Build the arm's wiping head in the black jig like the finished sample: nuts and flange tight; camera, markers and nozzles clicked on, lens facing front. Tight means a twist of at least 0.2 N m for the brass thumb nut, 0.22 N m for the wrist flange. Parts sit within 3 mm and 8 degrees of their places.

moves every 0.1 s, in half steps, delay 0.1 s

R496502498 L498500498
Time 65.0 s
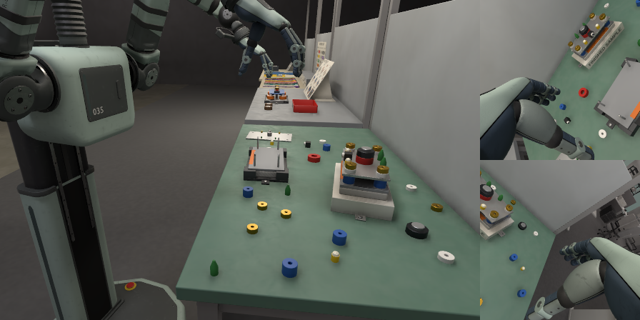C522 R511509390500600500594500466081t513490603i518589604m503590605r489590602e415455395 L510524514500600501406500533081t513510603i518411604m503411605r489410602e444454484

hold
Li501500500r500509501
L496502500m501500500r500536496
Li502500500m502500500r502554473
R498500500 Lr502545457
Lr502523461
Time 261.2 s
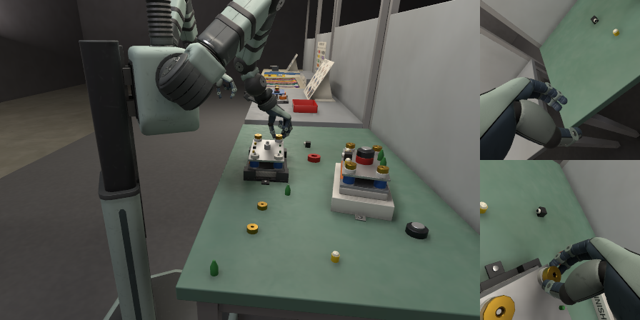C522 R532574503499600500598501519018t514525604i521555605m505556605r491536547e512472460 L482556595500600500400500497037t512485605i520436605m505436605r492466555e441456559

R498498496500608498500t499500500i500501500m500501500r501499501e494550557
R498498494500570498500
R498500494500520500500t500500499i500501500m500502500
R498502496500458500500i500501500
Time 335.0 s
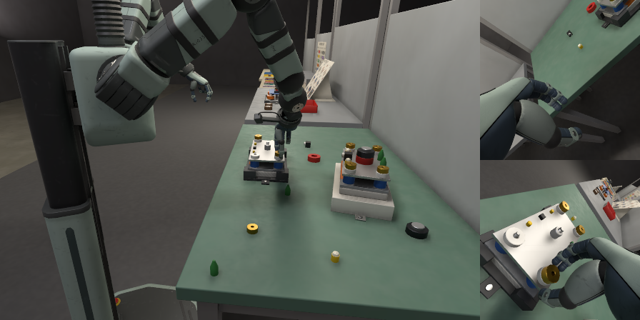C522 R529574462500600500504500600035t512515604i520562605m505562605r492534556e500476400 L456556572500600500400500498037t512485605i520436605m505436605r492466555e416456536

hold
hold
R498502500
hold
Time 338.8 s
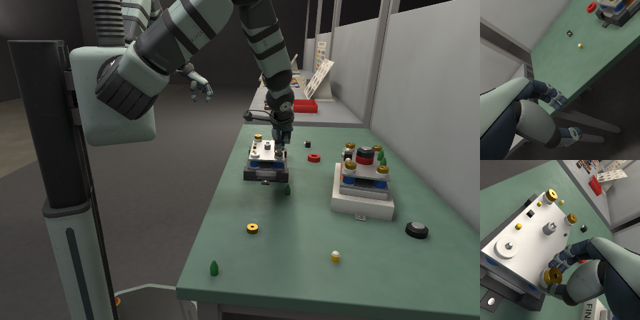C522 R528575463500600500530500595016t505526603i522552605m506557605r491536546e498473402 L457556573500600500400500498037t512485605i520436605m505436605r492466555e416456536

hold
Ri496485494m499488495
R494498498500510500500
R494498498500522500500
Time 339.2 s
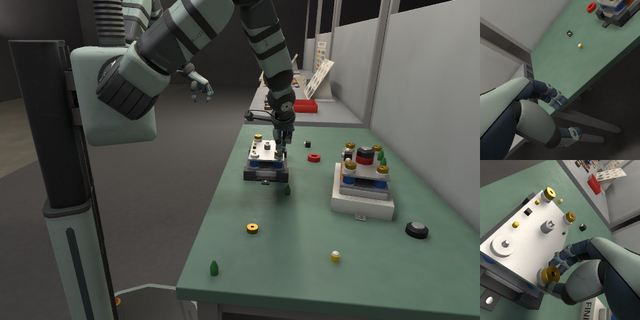C522 R528575463500600500531500595016t509525604i522554605m505554604r491536546e498473402 L457556572500600500400500498037t512485605i520436605m505436605r492466555e416456536

R494498498500530500500t514527488
R494498498500532500500
R494500498500532500500
R494500498500530500500t516527488i495483494
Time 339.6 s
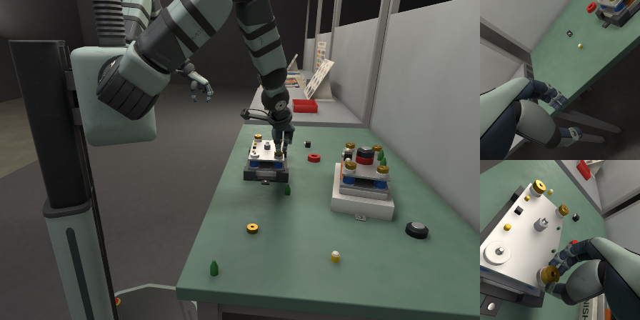C522 R528575463500600500548500588016t508526603i522555605m505553604r491536546e496471404 L457556572500600500400500498037t512485605i520436605m505436605r492466555e416456536

R490500499500524500500i496482493m500494497
R488500501498516500500
R486502505500512502500i497480492m500500501
R486502507500510502500
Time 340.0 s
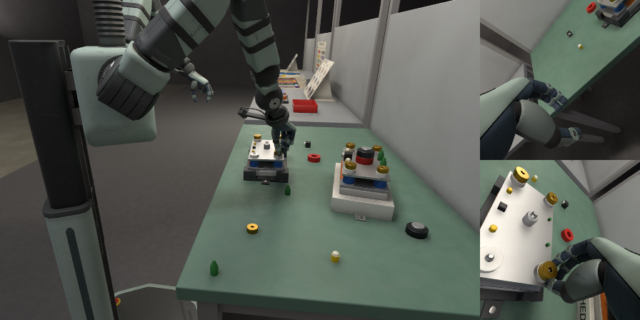C522 R529574462501600500562500578009t512529603i520557605m505545600r491536546e494469407 L457556572500600500400500498037t512485605i520436605m505436605r492466555e416456536

R486502507500510502500t512521490i498481493m500499500
R486502507500510502500
R486502507500516502500
R487502509500522502500
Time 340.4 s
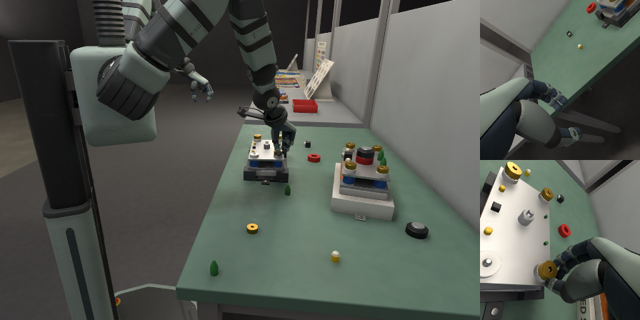C522 R529574462501600500568500573008t512530603i519556605m505545601r491536546e493468409 L457556572500600500400500498037t512485605i520436605m505436605r492466555e416456536

R487502509500518502500
hold
R487502509
hold
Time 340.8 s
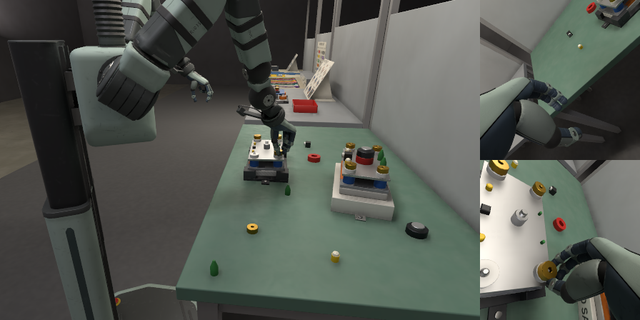C522 R529574462501600500577500564008t510530603i520556605m505544601r491536546e492467412 L457556572500600500400500498037t512485605i520436605m505436605r492466555e416456536

Rt511517493i497483494
R485502511500494502500t505507498i498493498
R485502511500488502500t500499500i501500500
R485502511500488502500i501501500m500501500
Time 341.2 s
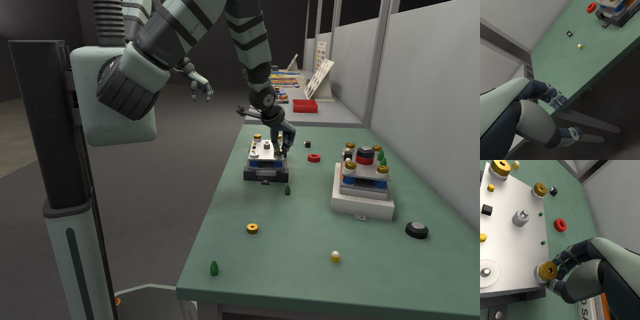C522 R529574462501600500575500566009t509529603i520557605m505544601r491536546e492467412 L457556572500600500400500498037t512485605i520436605m505436605r492466555e416456536

R483502513t502500500
R481502513t502500500i500501500m500502501
R481502515t503498500i500502500m500504501
R481502515t503493500i500506499m501511502r500499502
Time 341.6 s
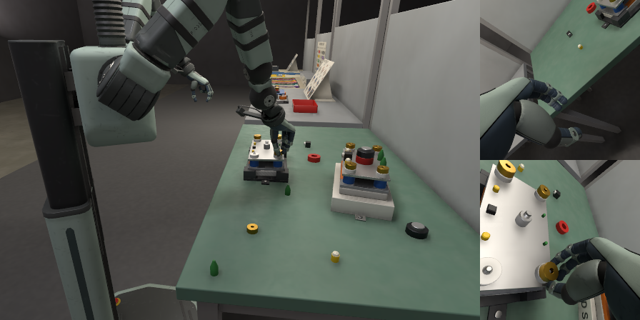C522 R529574462501600499573500568012t508527603i521559606m504545600r491536546e492468411 L457556572500600500400500498037t512485605i520436605m505436605r492466555e416456536

Rt504488501i499508500m501518504r500499504
Rt503490501i499505500m502522505r500500505
Rt502494501i499501500m502524506r501499505
Ri500498500m503524506r501499504
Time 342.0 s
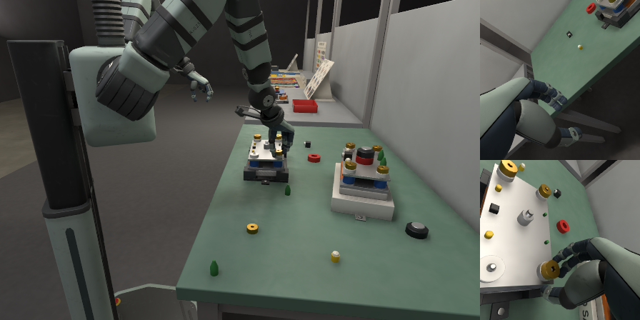C522 R528574462500600499573500568031t512517604i520566605m504555602r491535551e492467412 L457556572500600501400500498037t512485605i520436605m505436605r492466555e416456536

R494504506t500500501i500497500m502511502r500499504
Rm500496500
Rm499490499r500500502
R499502492i500499500
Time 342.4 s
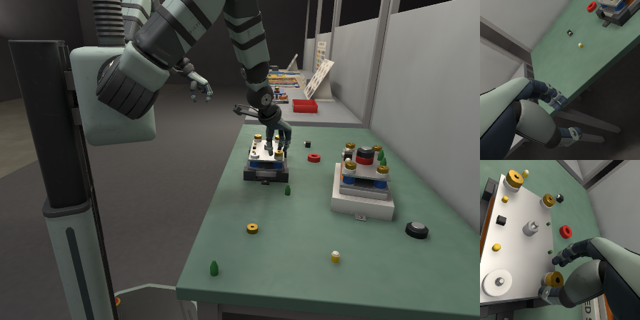C522 R526574465500600499572501569038t513516605i520563605m506570606r491534555e492468413 L456556573500600500400500497037t512485605i520436605m505436605r492466555e416456536

R499502492
R499504492
R500504494
hold
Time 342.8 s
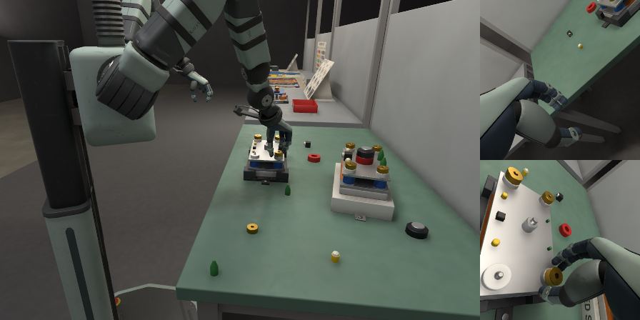C522 R526575463500600500572501569034t513516605i520562605m506563605r492534556e492468412 L457556573500600500400500498037t512485605i520436605m505436605r492466555e416456536

R500502496
hold
R500500498500498500500
R500500498500488500500
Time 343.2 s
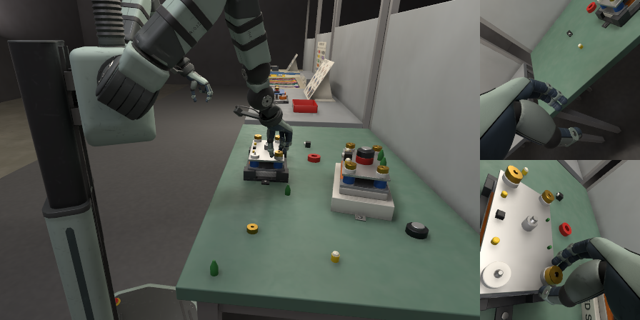C522 R527575463500600500572501569034t513516605i520562605m506563605r492534556e493468411 L457556573500600500400500498037t512485605i520436605m505436605r492466555e416456536

R502500498502476498500t500502500i500499500m500499500
R504500496502468500500t500505500i500495500m500495500
R506500496502468500500t500509500i500492500m500492500
R504500496500480500500t500511500i500489500m500489500
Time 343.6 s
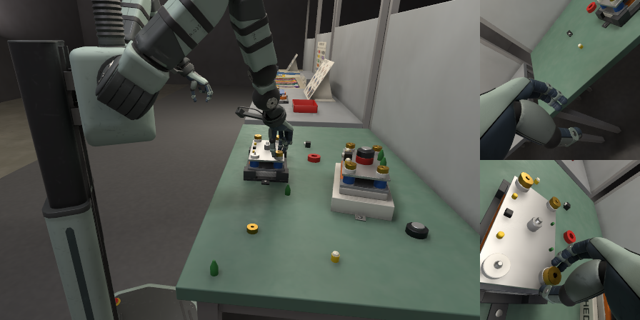C522 R527574463500600500559500581029t513519605i520560605m506560605r492534556e494469407 L457556573500600500400500498037t512485605i520436605m505436605r492466555e416456536

R500500498500492500500t500506500i500498500
Rt501506498i499497499m499498499r500500499
Rt502518493i498492497m499494496r500500497
Rt503524489i498488495m499491494
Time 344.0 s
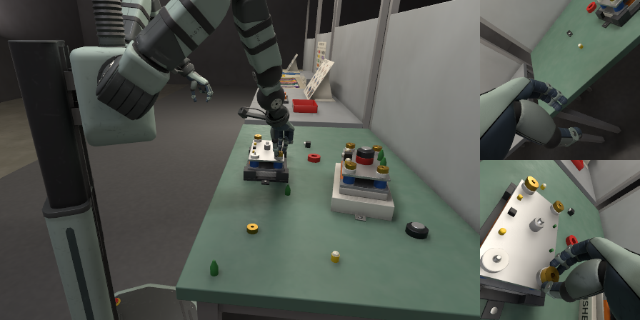C522 R528574463500600500554500584021t513523605i520557606m505556606r492534555e495470405 L457556573500600500400500498037t512485605i520436605m505436605r492466555e416456536

Rt502518493i499490497m500492496
Rt503519493i499487496m500489496r500500498
Rr500500498
R496498500r500500498
R496498502
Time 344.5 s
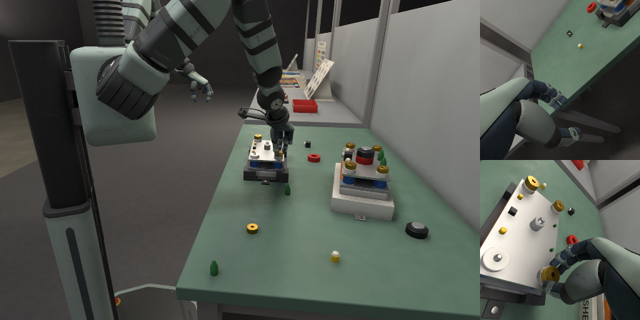C522 R528574463500600500554500584018t512525604i521556605m505556605r492534551e495470405 L457556573500600500400500498037t512485605i520436605m505436605r492466555e416456536

R494498506t503521493r500500498
Rt504524491i497487496m499488495
Rt504527489i497486496m499487495r500500498
Rt505529487i497486495m499487494r500501498
R496498502
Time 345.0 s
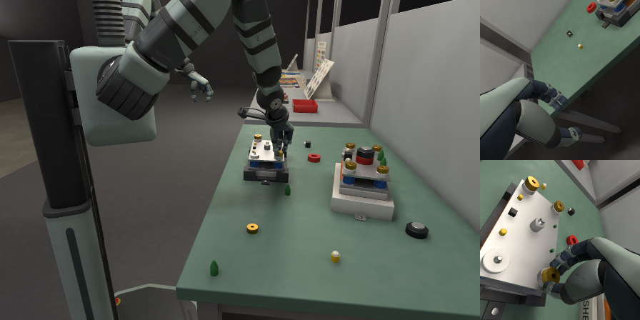C522 R528574463500600500554500584018t511524604i520555605m504555605r492534548e495470406 L457556572500600500400500498037t512485605i520436605m505436605r492466555e416456536

R496498502500504500500
R498498500500516500500t506529488r500501499
R498498500500530498500
R498498500502536498500e488490523
R498498500500536500500
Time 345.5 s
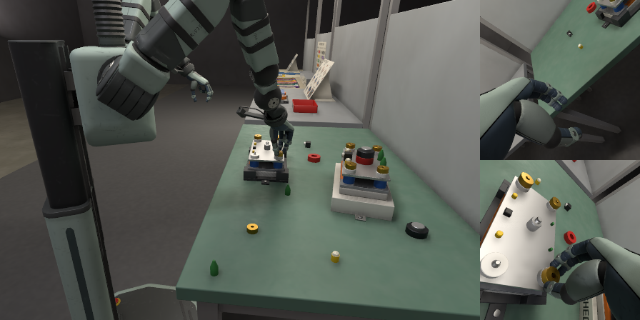C522 R528574463500600500563500578018t510525604i520555605m504555605r492536547e494469408 L457556572500600500400500498037t512485605i520436605m505436605r492466555e416456536

R498498498500536500500t509529487i498485495
R500498498500538500500
R500498498500538498500t512528488m501486494
R500498496500532498500
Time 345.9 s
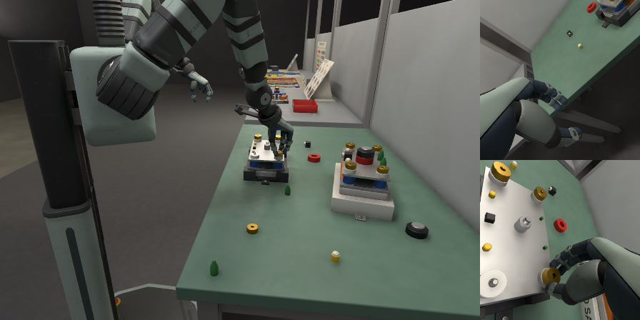C522 R527574464500600500581500559017t509525604i520554605m504556605r492536547e491467415 L457556573500600500400500498037t512485605i520436605m505436605r492466555e416456536

R500500496500518498500
R500500496500508500500
hold
hold
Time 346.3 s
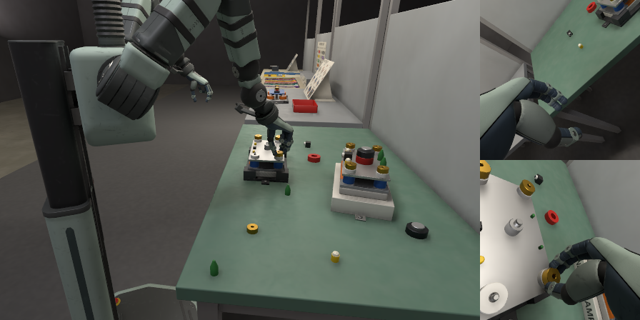C522 R527574464501600500588500547017t509525604i520553605m506556605r492536547e489466420 L457556573500600500400500498037t512485605i520436605m505436605r492466555e416456536

R498502496500512500500t512529487i497487495m498484493
R498502496500524500500
R500504494500532500500
R500504494500532500500
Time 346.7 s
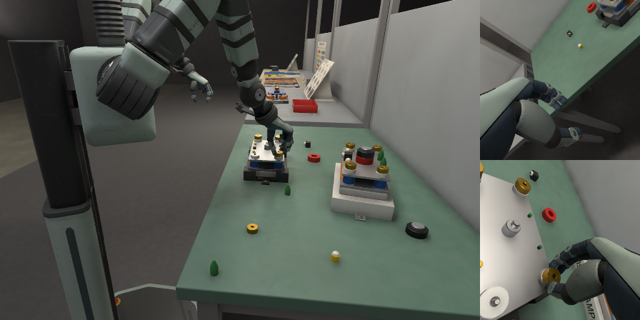C522 R527574464500600500592500540017t509525604i520553605m506556605r492536547e487466423 L457556573500600500400500498037t512485605i520436605m505436605r492466555e416456536

R500502496500498500500t514529487
hold
R500502496
hold
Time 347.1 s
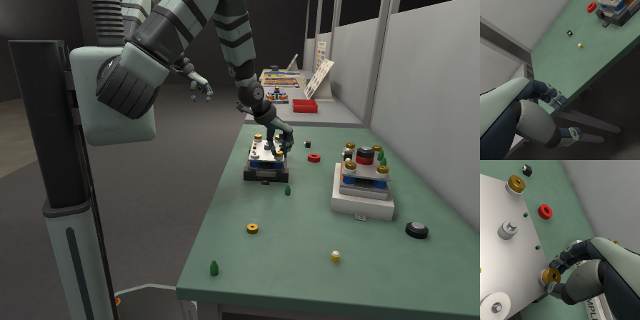C522 R527574464500600500593500536017t509525604i520553605m505556605r492536547e487466424 L457556573500600500400500498037t512485605i520436605m505436605r492466555e416456536

hold
R498502498500494500500t512525490i498488496m499486494
R500502498500488500500t506511497i499495499m500494498
Rt500499500i500501500m501500500
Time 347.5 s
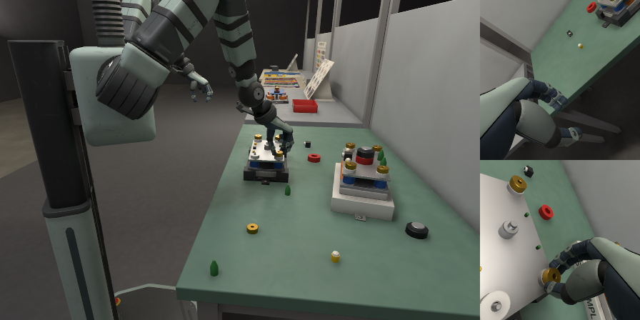C522 R527574464500600500593500538017t510525604i520553605m505556605r492536547e487466424 L457556573500600500400500498037t512485605i520436605m505436605r492466555e416456536

Rm500501500
R498502498i500501500m500501500
Rt501500500i500501500m500501500
Rt501499500i500502500m500502500
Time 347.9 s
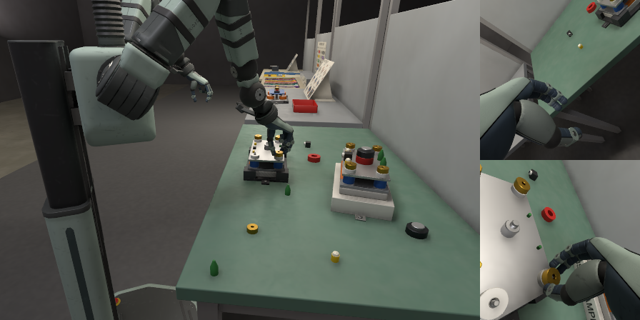C522 R528574464500600500591500541021t509522604i521555605m505558605r492536547e488466423 L457556573500600500400500498037t512485605i520436605m505436605r492466555e416456536

Rt501493500i499507500m500506500r500499502
Rt503491500i499508500m500507500r500499504
Rt502494500i499506500m500504500r500498505
R500502496t502498500i500502500m500501500r500499505
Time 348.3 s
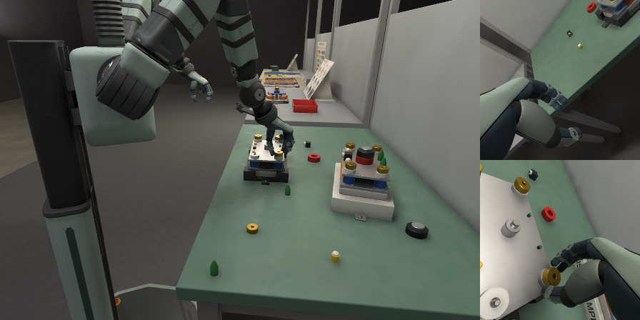C522 R527574464500600500591500541032t510517604i520561605m505563606r492535549e488466423 L457556573500600500400500498037t512485605i520436605m505436605r492466555e416456536

Rt501501500m500498500r500499504
Rr500500503
Rm500499500r500500502
hold
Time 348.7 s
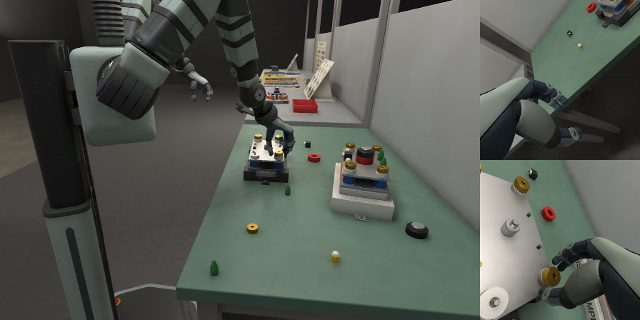C522 R528574464500600500591500541034t512516604i520563605m505563606r492534554e488466423 L457556573500600500400500498037t512485605i520436605m505436605r492466555e416456536

Rr500500501
R499490490502496500500t500498500i500502500m500502500
R500470478502490500500
R505466452500482500500
R506484419500476500500
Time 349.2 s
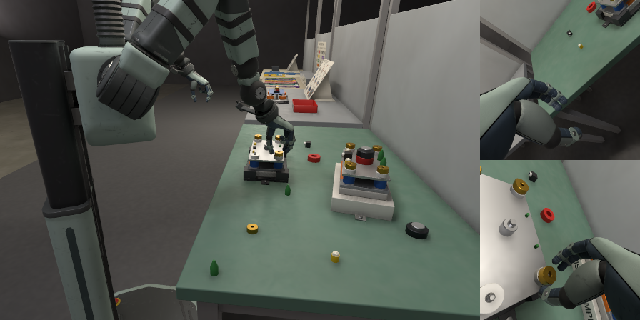C522 R528572462500600501590499544036t512515604i520564605m505564606r492534555e487464418 L457556573500600500400500498037t512485605i520436605m505436605r492466555e416456536

R507504399500470500500
R509516395500470500500
R503522398500468500500
R495524400500468500500
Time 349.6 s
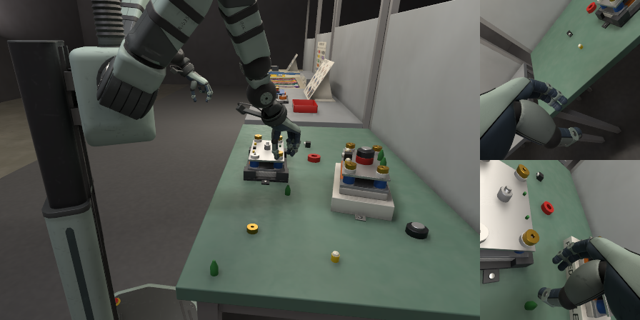C522 R529571443500600500580500560038t512514604i520565605m505564606r492534555e489465393 L457556572500600500400500498037t512485605i520436605m505436605r492466555e416456536

R485524399500468500500
R475524402500468500500
R463526406500468500500e461520425
R452526411498468500500e468498466
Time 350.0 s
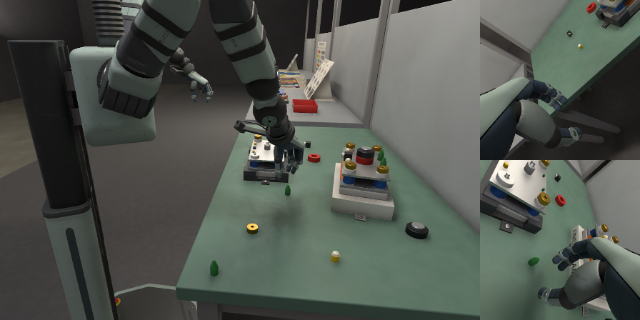C522 R526575423500600501564499577038t512514604i520565605m505564606r492534555e484473369 L457556572500600500400500498037t512485605i520436605m505436605r492466555e416456536

R446524416498470500500e480482499
R440524420498470500500e493480519
R441526424500468500500e508490524
R443528428500468500500e520500523
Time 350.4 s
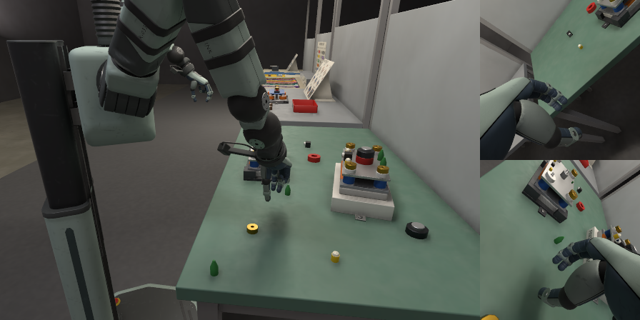C522 R515580405500600501546500589038t512514604i520565605m505564606r492534555e480471365 L457556572500600500400500498037t512485605i520436605m505436605r492466555e416456536

R454530441500470500500e531510520
R469530460500470500500e535518514
R484524479500476500500
R493514492
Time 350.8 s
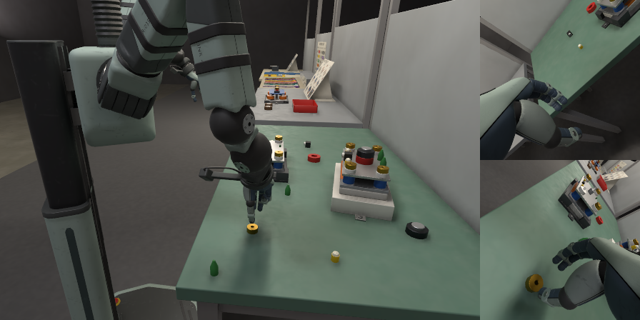C522 R506586394500600501524499597038t512514604i520565605m505564606r492534555e485473369 L457556572500600500400500498037t512485605i520436605m505436605r492466555e416456536

R496504500498496500500
hold
hold
R498510500
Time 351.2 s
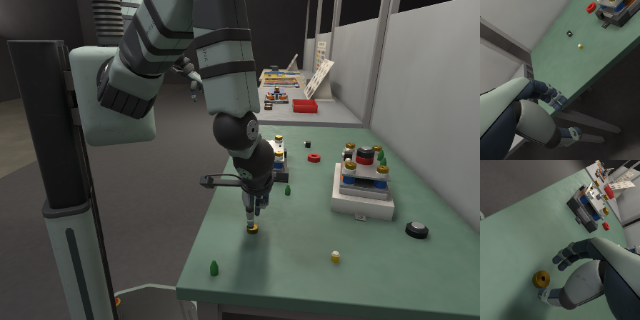C522 R505587393500600500519500598038t512514604i520565605m505564606r492534555e487475369 L457556572500600500400500498037t512485605i520436605m505436605r492466555e416456536

R498518500
R498524500
R498526500t500502500i500499500m500498499
R498522500t500505500i500495500m500494500
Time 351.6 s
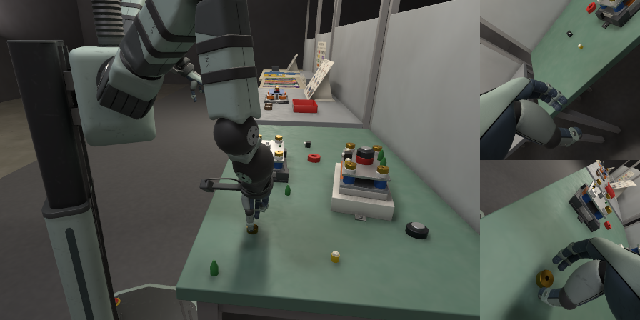C522 R505590393500600500519500598038t512514604i520565605m505564606r492534555e489477368 L457556572500600500400500498037t512485605i520436605m505436605r492466555e416456536

R498514500t500509500i500492500m500491500
R498508500t500509500i500490500m500495500
Rt500504500i500495500m500495500
Rt500498500i500496500m500496500
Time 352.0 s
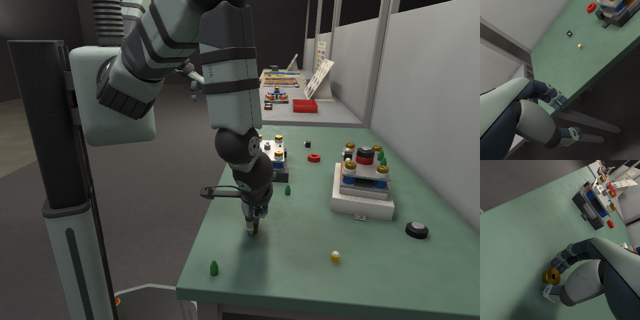C522 R505593393500600500519500598024t512521604i520558605m505557605r492534555e490480366 L457556572500600500400500498037t512485605i520436605m505436605r492466555e416456536

Rt501503499i499500499m500497499
Rt501509498i499497499m500496498r500500498
hold
Rt500507499i500498500m500498499r500500497
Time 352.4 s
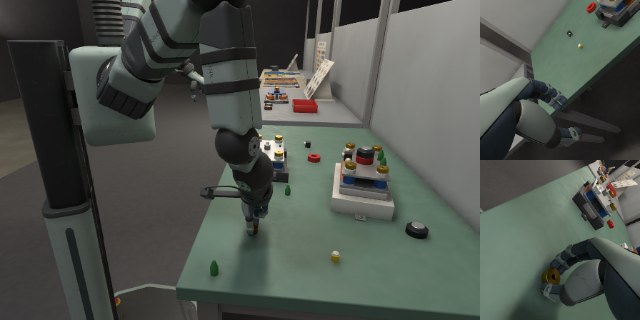C522 R505593393500600500519500598021t513522604i520555605m505555605r492534555e490480366 L457556572500600500400500498037t512485605i520436605m505436605r492466555e416456536

Rm500497499
Ri500497499r500500498
R498500502t500508498i499495499m500495499r500500498
Rr500500498
